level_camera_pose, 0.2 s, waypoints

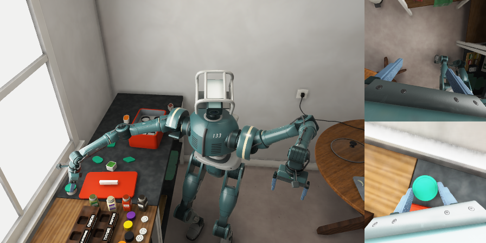R -680 1306 1197, -33 93 -14, -39 0 92, 60. L 424 983 851, 0 100 0, -89 0 45, 110. Base. Camera 1351, -1 58 81, 100 2 0
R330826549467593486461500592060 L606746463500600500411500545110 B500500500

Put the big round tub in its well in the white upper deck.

R332814552467593487463500593051 B499500500
